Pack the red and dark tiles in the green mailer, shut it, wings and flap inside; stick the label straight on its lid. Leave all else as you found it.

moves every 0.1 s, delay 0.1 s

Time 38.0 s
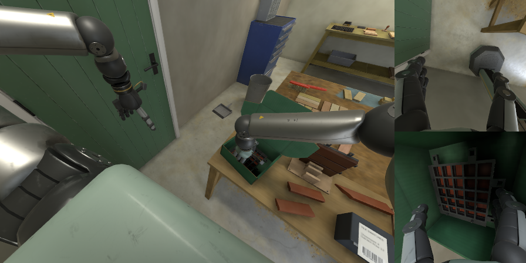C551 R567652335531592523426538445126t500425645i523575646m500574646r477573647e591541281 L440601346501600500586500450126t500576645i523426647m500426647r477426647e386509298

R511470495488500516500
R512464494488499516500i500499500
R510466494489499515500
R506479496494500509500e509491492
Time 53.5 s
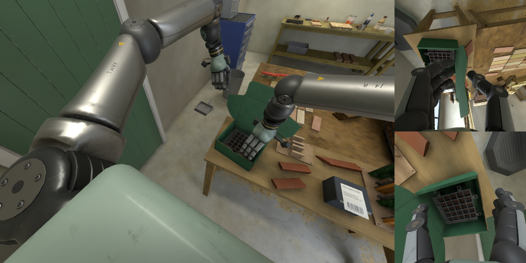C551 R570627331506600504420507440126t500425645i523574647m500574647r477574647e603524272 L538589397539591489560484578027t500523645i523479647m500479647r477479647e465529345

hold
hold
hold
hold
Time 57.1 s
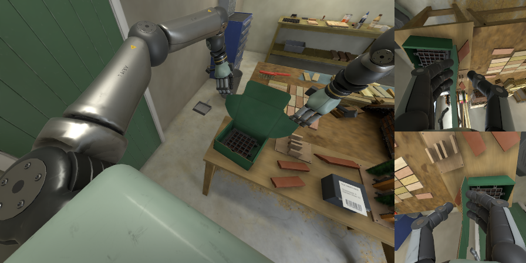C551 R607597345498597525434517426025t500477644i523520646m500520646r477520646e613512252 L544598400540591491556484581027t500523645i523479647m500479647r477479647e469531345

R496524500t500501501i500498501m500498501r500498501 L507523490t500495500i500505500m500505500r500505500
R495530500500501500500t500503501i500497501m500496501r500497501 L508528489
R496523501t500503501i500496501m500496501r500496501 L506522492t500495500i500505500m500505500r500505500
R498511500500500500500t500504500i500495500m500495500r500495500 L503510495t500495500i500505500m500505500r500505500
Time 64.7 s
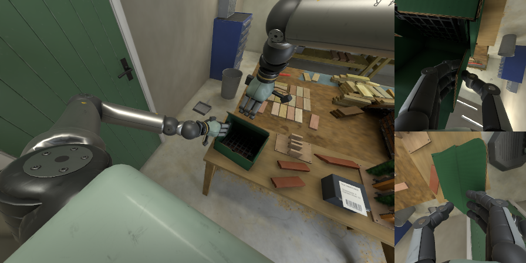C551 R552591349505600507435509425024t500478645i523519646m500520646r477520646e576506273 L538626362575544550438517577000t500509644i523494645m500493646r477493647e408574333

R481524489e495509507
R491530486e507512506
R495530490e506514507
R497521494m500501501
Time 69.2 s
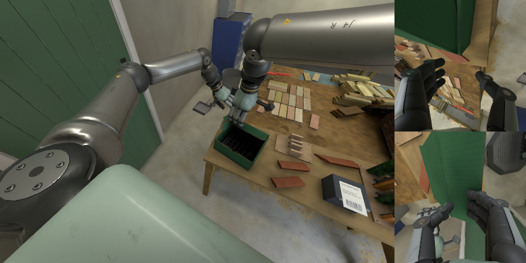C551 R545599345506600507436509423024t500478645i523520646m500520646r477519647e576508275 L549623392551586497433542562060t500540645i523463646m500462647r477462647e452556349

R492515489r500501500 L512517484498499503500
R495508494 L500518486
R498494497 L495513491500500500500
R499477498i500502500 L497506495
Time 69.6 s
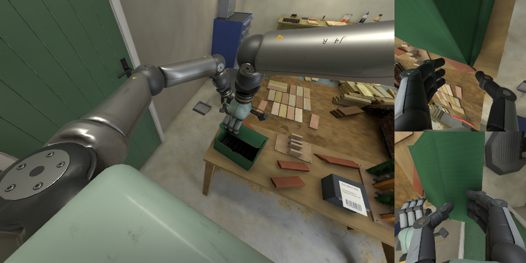C551 R542605341506600507436509424024t500478645i523519647m500520646r477520647e577510276 L556632385547588493431542559060t500540645i523462646m500462647r477462647e459559348

R500472498
R501484498i500501500m500500501 L501499497
hold
Rm500499500
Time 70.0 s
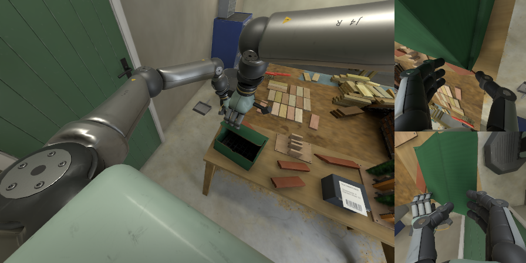C551 R542598341506600507436509424025t500478645i523520647m500521647r477520647e576507274 L556632384548588493431542559060t500540645i523462646m500462647r477462647e459559348

hold
hold
hold
L500498498
hold
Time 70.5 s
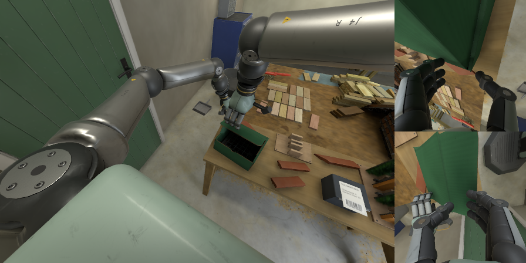C551 R542598341506600507436509424024t500478645i523520647m500520647r477520647e576507274 L556632384548588493431542559060t500540645i523462646m500462647r477462647e459559348

hold
L500499499
hold
R499499497499500501500
R488499486496500504500 L501499498
R476500475492500507500 L502500498
R472504470491500507500
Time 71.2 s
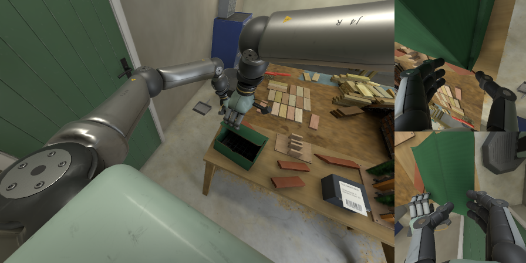C551 R540598339503600504435505424024t500478645i523520647m500520647r477520647e577507274 L556632384548588493431542559060t500540645i523462646m500462647r477462647e459559348

R472511470492500506500
R477521473496500504500
R483527479e505514506
R494522491
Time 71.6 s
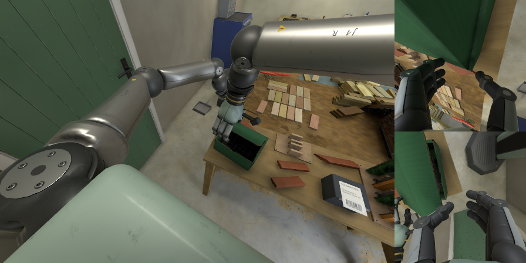C551 R527604326495600494435492424024t500478645i523520647m500520647r477520647e579513276 L556633384548588493431542559060t500540645i523462646m500462647r477462647e460559348

R504512503
R504511503 L500500498
R499516497
R498519496 L499500498
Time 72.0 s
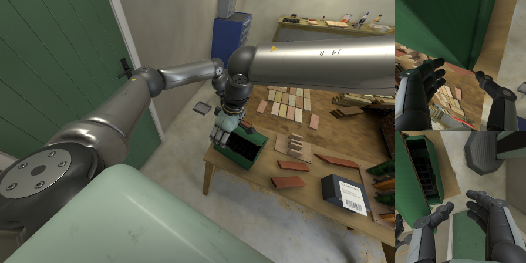C551 R527611326495600494435492424023t500479645i523520647m500520647r477520647e580516278 L556633384548588493431542559060t500540645i523462646m500462647r477462647e460559348

R499520497 L499501498
R501521498 L499501497
R502520500t500498500 L499501497
R503520502 L499501497
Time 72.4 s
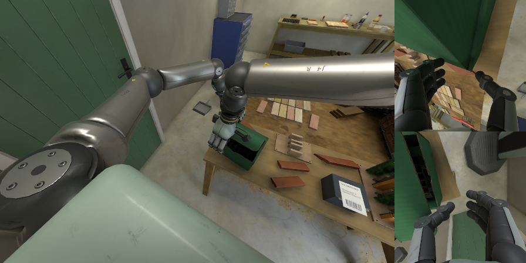C551 R526620325495600494436492424022t500480645i523520647m500520647r477520647e580521280 L556633384548588493431542558060t500540645i523461646m500462647r477462647e459560349

R504519503t500497501
R505518504t500496501 L499501496i500502501
R506517505t500496501 L499502496
R507516506t500496501
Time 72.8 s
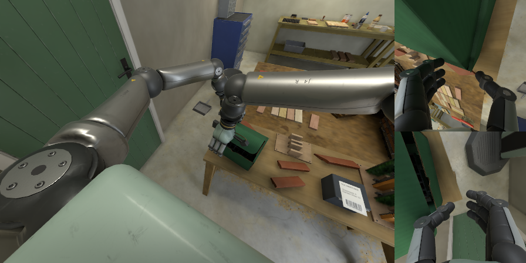C551 R527627326495600494436492424023t500480645i523520647m500520647r477520647e580525281 L556633384548587493431543558060t500540645i523461646m500462647r477462647e459560348

R508515507 L498503496
R508513507
R507510506 Li500502500
R507507506
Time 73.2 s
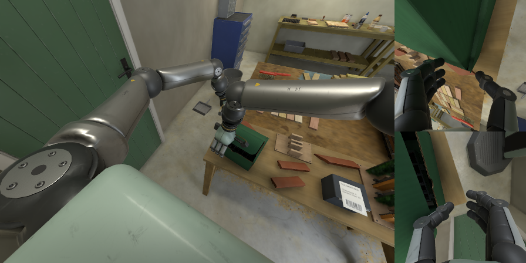C551 R530634330495600494436492424024t500478645i523520647m500520647r477520647e579530283 L556633384548587493431543558060t500540645i523461647m500462647r477462647e459560348

R506507505t500498500 L498503496
R506506504
R505503503t500499500 L498503496
R503501502
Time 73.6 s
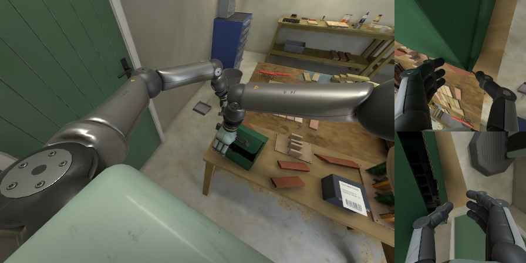C551 R532637332495600494436492424025t500477645i523520647m500520647r477520647e579532284 L556633384548587493431543558060t500540645i523461647m500462647r477462647e458560348

Li500503500
Rt500500499 Li500503499
hold
R501500498t500500499 L498503496
R500504497 L497506494
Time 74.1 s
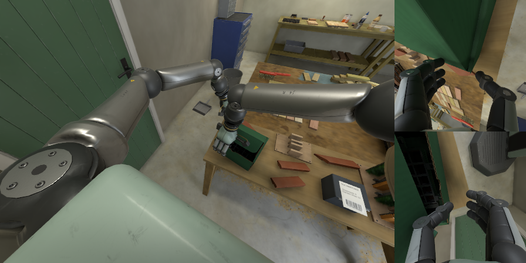C551 R533638333495600494436492424024t500478645i523520647m500520647r477520647e579533284 L556633384548587493431543558060t500540645i523461646m500462647r477462647e458560348

R499509496 L495509493
R498512496t500500501 L495510492
R498513496 L495510492
R498511496e497506502 L496509492i500505501
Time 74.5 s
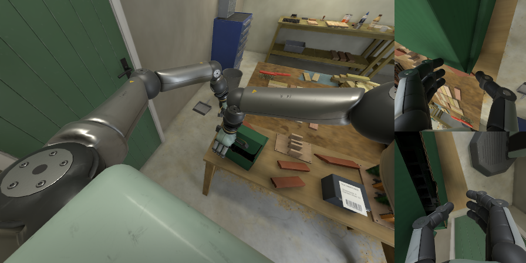C551 R532642332495600494436492424024t500479645i523520647m500520647r477520647e578536284 L555635383549587493431543558060t500540645i523460646m500462647r477462647e457561348

R498509496 L496509492
R497506496 L497509493
R497503494t500498500 L497509493i500506501
R496500485 L497510493
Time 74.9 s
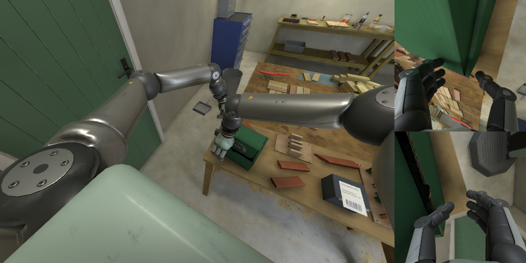C551 R531646331494600494436492424023t500479645i523520647m500520647r477520647e578537285 L554636382549587493431544558060t500540645i523460646m500462647r477462647e456562348

R498499476501500500500 L496512493
R512498469505498499500 L496513493
R528498466510496498500t500500499 L497513493i500506500
R540498467513495498500t500501500e544486476 L498512494
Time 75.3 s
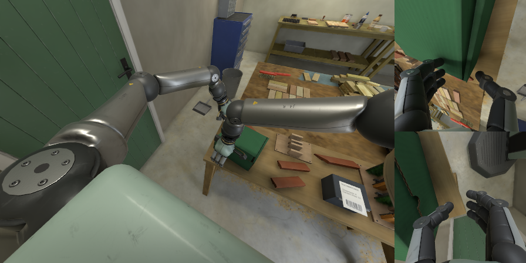C551 R534646320496600499437497422025t500477645i523520647m500520647r477520647e590535280 L553640381549587493431543558060t500540645i523461647m500462647r477462647e455564348

R545498469513495497500 L498512496
R547498472513495497500 L498513496i500506500
R547499474512495498500
R548499473511495498500 L499498498i500507500
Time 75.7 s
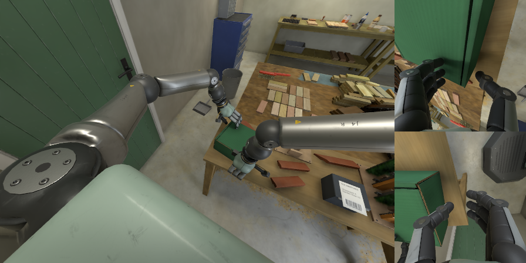C551 R551646310499599517443513419024t500478645i523520647m500520647r477520647e605530271 L553642381549587492431544558060t500540645i523461646m500462647r477462647e455565348

R548499473511496497500e552513449 L498489500
R547499474511496497500e556526436 L494484505501501503500
R550499473511496497500e551526425 L489484509500501504500i500499500
R550499473511496498500e541520417 L485489512499502506500i500496500
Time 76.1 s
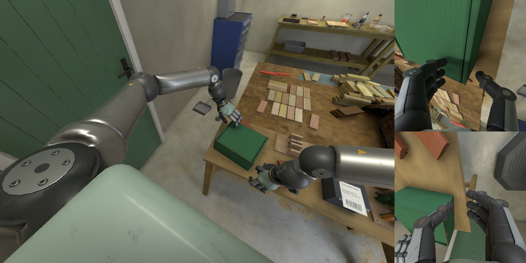C551 R571645299500594533449529419024t500478645i523520647m500520647r477520647e627535248 L552639381547588492431542559060t500540645i523467647m500462647r477462647e455563348

R549500474510496498500e530517412 L483495514498503507500i500495500
R549500475509496497500 L489497509
R549499476509497498500 L495499503
R547498476509497498500e497528405
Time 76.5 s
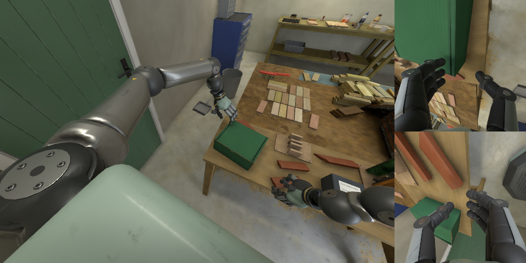C551 R592645289501588547455542421024t500478645i523520647m500520647r477520647e640543210 L545637387539591489430538560060t500540645i523463647m500462647r477462647e459558349

R547499476509496498500e485529411
R548500476508496498500e479521426
R550499475508497497500e476512439
R549498476508497497500
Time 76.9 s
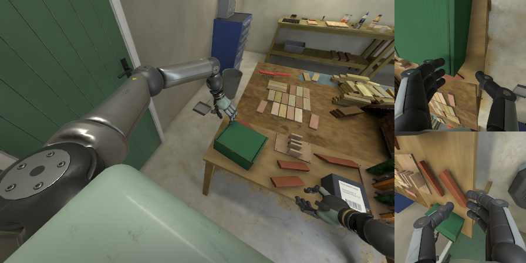C551 R615645278499581559460554426024t500478645i523520647m500520647r477520647e632555166 L545637388539591489429537560060t500540645i523462646m500462647r477462647e460558349

R550499475508497498500
R548499475507497498500
R547498477507497498500 L499499499
R548498477507497498500
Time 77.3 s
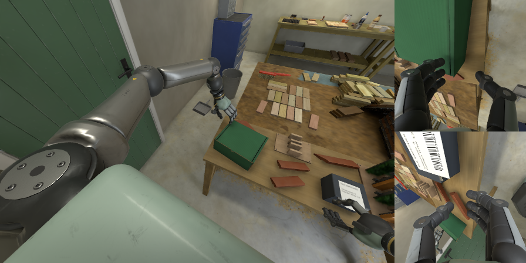C551 R634645269499574567465562430024t500478645i523520647m500520647r477520647e625557154 L545637388539591489429537560060t500540645i523462646m500462647r477462647e460558349

R545498477507498498500
R529498485505499499500
hold
hold
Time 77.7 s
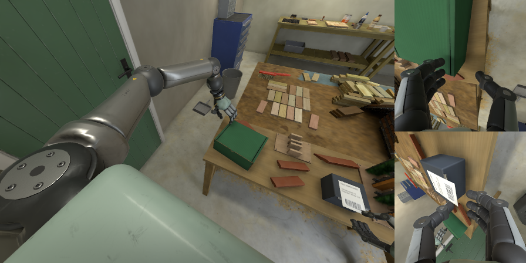C551 R652644261498568574468569436024t500478645i523520647m500520647r477520647e622556149 L545637388539591489429537560060t500540645i523462646m500462647r477462647e460558349

hold
hold
hold
hold
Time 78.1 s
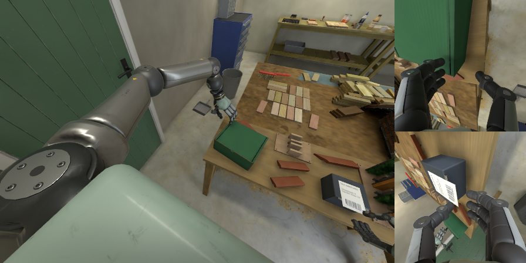C551 R652644261498567574468570436024t500478645i523520647m500520647r477520647e622556149 L545637387539591489429537560060t500540645i523462646m500462647r477462647e460558349

R497499501 L498499500
hold
hold
hold
R500501510t500498500i500501500m500502500r500501500
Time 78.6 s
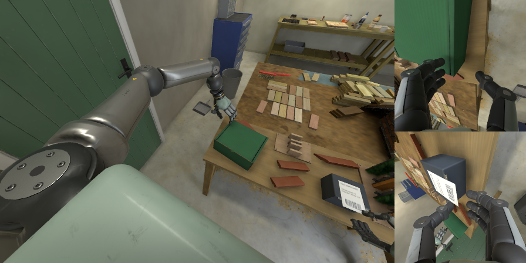C551 R652644261498567574468569436024t500478645i523520647m500520647r477520647e622556149 L545637388539591489429537560060t500540645i523462646m500462647r477462647e460558349

R502504519t500495500i500504500m500505500r500505500
R505506522
R507505520i500504500
R504502512i500502500
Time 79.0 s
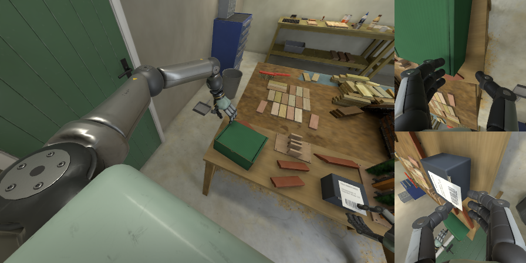C551 R653646268498568574468569435031t500475645i523523647m500523647r477523647e627556156 L545637388539591489429537560060t500540645i523462646m500462647r477462647e460558349

hold
hold
hold
hold
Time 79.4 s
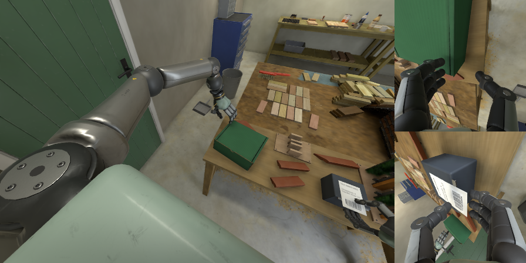C551 R655647271498567574468569436033t500474645i523525647m500525647r477525647e629556159 L545637388539591489429537560060t500540645i523462646m500462647r477462647e459558349

hold
Rt500504500i500496500m500496500r500496500 Lt500503500i500496500m500496500r500497500
Rt500506500i500495500m500495500r500495500 Lt500507500i500493500m500493500r500493500
Ri500495500m500495500r500495500 L498499499t500510500i500490500m500490500r500490500
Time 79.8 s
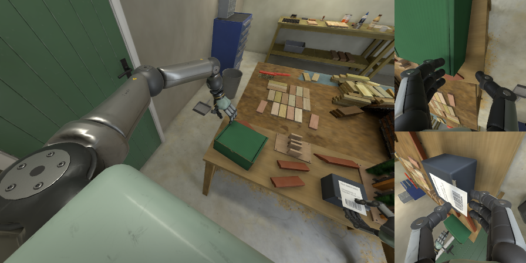C551 R655647271498568574468569436033t500474645i523524647m500524647r477524647e629556159 L545637388539591489429537560061t500540645i523462647m500462647r477462647e460558349

Rt500506500i500495500m500495500r500495500 Lt500512500i500489500m500489500r500489500
Rt500506500i500495500m500495500r500495500 Lt500512500i500488500m500488500r500488500
Rt500506500i500495500m500495500r500495500 Lt500513500i500488500m500488500r500488500
Rt500506500i500495500m500495500r500495500 Lt500512500i500488500m500488500r500488500
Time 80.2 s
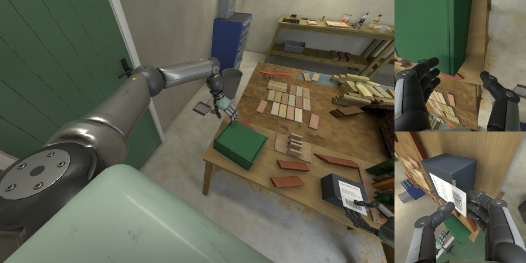C551 R655647271498567574468569436020t500481645i523518647m500518647r477518647e629556159 L545637388539591489429537560084t500551645i523449647m500449647r477449647e459558349

Rt500506500i500495500m500495500r500495500 Lt500513500i500489500m500489500r500489500
Rt500506500i500494500m500495500r500495500 Lt500510500i500491500m500491500r500491500
Rt500506500i500494500m500495500r500495500 Lr500495499
Rt500506500i500494500m500495500r500494500 Lt500504499
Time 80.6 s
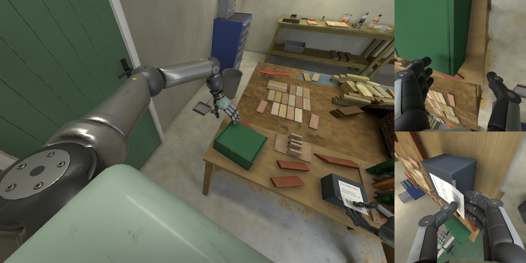C551 R655647271498567574468569436007t500487645i523512647m500512647r477513647e629556159 L545637388539591489429537560112t500565645i523436647m500435647r477435647e459558349

Rt500505500i500494500m500494500r500494500
Rt500501500m500494500r500494500 Lr500499500
Rt500504498i500499499m500497499r500499499 Lt500501500
Rt500508496i500498498m500496497r500499498
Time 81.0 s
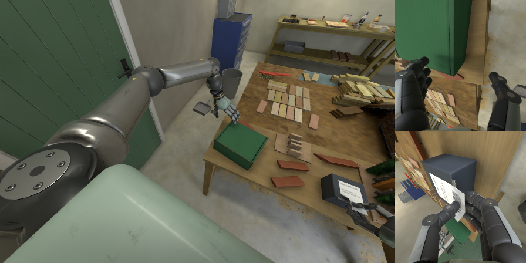C551 R655647271498567574468569436002t500490646i523506647m500509648r477507647e629556159 L545637388539591489429537560118t500568645i523433647m500433647r477433647e460558349

Rt500511495i500497498m500495497r500498498
Rt500510495
Rm500493497r500497499
Ri500498499
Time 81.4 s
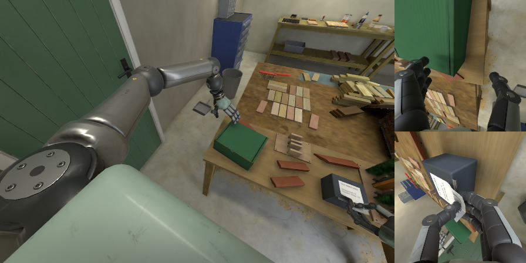C551 R655647271498567574468570436000t500493645i523504645m500510647r477505645e629556159 L545637388539591489429537560119t500569645i523433647m500433647r477433647e460558349

hold
hold
hold
hold
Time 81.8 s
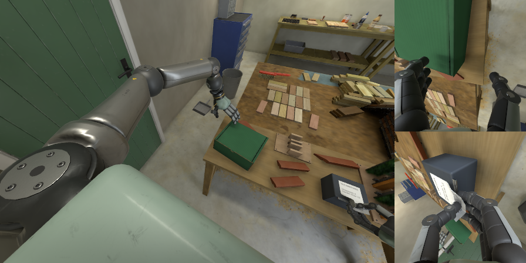C551 R655647271498567574468570436000t500493644i523504645m500509647r477503645e629556159 L545637388539591489429537560119t500569645i523433647m500433647r477433647e459558349

L498500498
hold
Ri500498499
hold
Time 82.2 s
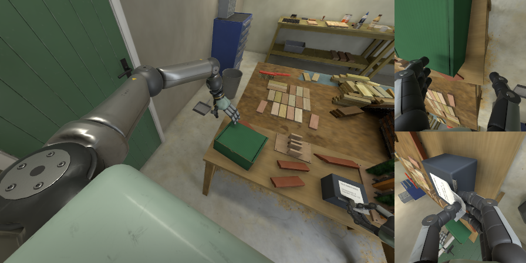C551 R655647271498567574468570436000t500493644i523503645m500509647r477503645e629556159 L545637387539591489429537560119t500569645i523433647m500433647r477433647e459558349

hold
R499493500498500501500t500508497
R501481503494500503500
R503467507490500504500
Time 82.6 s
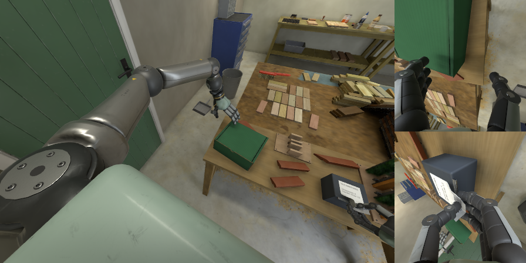C551 R655646271498568573467569435000t500493644i523503645m500509647r477503645e629556159 L545637387539591489429537560119t500569645i523433647m500433647r477433647e459558349

R505455514489500505500t500506497i500492496m500494498
R505451518487500507500t500505498i500498500
R505446523486500507500t500505497m500493498
R494453527488500506500i500500501
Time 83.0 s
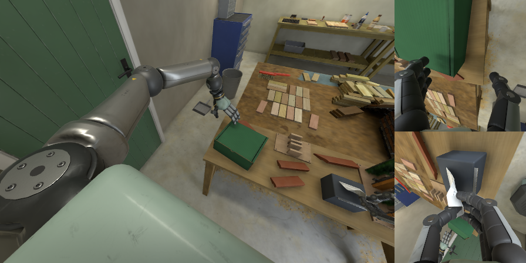C551 R657630276492579561462554425000t500495644i523501644m500509647r477503645e632553165 L545637387539591489429537560119t500569645i523433647m500433647r477433647e459558349

R476466532491502504500t500506497
R461482534495503502500
R453492533498503501500t500504498i500501500m500495498r500501500
R451498532500502501500t500502500i500502501m500496499r500502501
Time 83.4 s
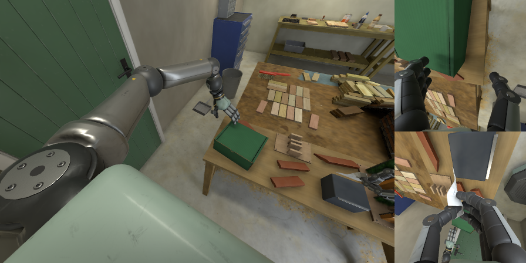C551 R649616288488586550457541419000t500494644i523502645m500508647r477503645e637548180 L545637387539591489429537560119t500569645i523433647m500433647r477433647e459558349

R451500532500503501500e506493529
R452500532500503500500e505491534 L499500499
R451499532500503500500m500496498
R451500531501503500500
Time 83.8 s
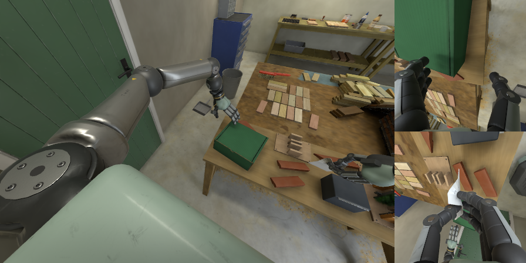C551 R629616302490586550454540421000t500494645i523503646m500508647r477504645e640545192 L545637387539591489429537560119t500569645i523433647m500433647r477433647e459558349

R451501531501503499500
R452502529502503498500
R452502529504503497500e495496547
R452503530506503497500e492495548
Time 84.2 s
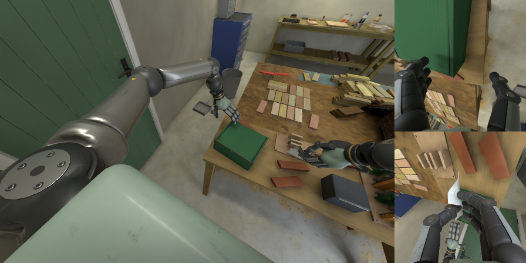C551 R608617315494585552451542424000t500494645i523503646m500509647r477505646e640544210 L545637387539591489429537560119t500569645i523433647m500433647r477433647e459558349

R452503530507503496500
R451504530507503495500
R451504530507503495500
R452505530507503495500 L499500499500499500500
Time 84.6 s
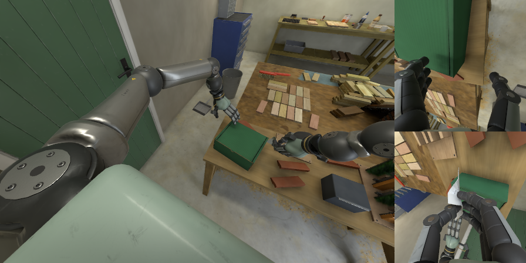C551 R586619331502580560450553432000t500494645i523503646m500509647r477505646e633543238 L545637387539591489429537560119t500569645i523433647m500433647r477433647e459558349

R452505529507503495500e467502558
R451504529507504495500 L499499498
R451504530507504495500
R461510522506502495500t500503498m500495498r500499500
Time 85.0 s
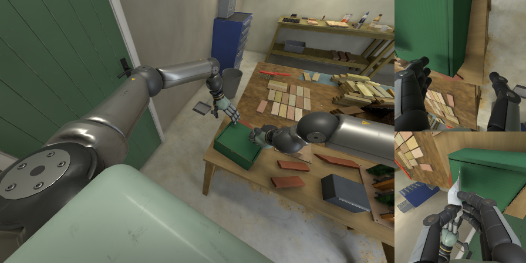C551 R565621344511573568451563440000t500494645i523503646m500509647r477505646e616544263 L545637387539591489429537560119t500569645i523433647m500433647r477433647e459558349

R479520507506501495500
R492526494505501496500t500504498i500499500m500494498
R495525488t500503499i500500499m500495498
R493521488i500501500e495511504 L505501494
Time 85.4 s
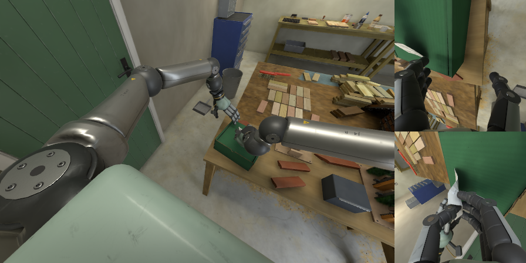C551 R557628347517567572454570446000t500494645i523503646m500508647r477504646e610550269 L545637387539591489429538559119t500569645i523433647m500433647r477433647e459558348

R492516490i500501500 L512505488
R495511492 L518508483
R498505495 L521509481
L517506485
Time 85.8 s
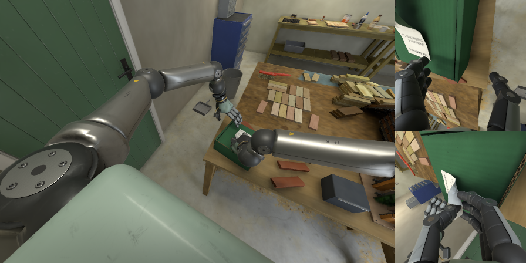C551 R554637344517567573454571446000t500494645i523503645m500508647r477504646e608555270 L550640383539591489429537560119t500569645i523433647m500433647r477433647e461561348

L509503491
hold
hold
hold
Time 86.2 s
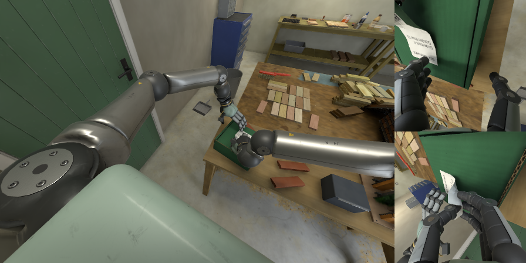C551 R554637344517567573454571446000t500494645i523503645m500508647r477504646e608555271 L554642379539591489429537560119t500569645i523433647m500433647r477433647e463562348

hold
R501499498
L501499498
R501499498
